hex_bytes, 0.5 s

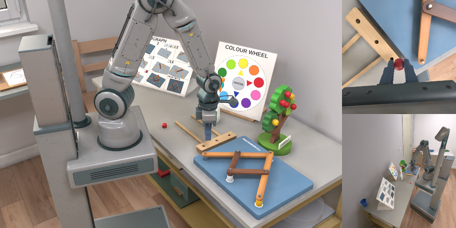R 107 763 1103, 0 100 1, -1 1 -100, 21. Camera 852, -2 52 86, 100 4 0

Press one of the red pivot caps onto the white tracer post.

A33D5F791800800800FFF
